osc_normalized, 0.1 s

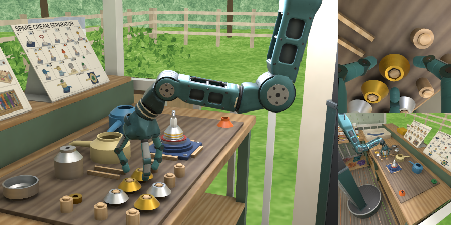R 456 -91 47, 0 0 -100, -92 40 0, 70, tips 0 -43 153, 38 22 153, -37 22 152. Base. Camera 546 991 491, -14 -96 -26, -99 15 0

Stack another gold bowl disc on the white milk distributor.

[-0.001, 0.003, -0.026, 0.000, 0.000, 0.000, 0.04, 0.000, 0.000, 0.000, 0.000, 0.000, 0.000, 0.000, 0.000, 0.000, 0.000, 0.000, 0.000]
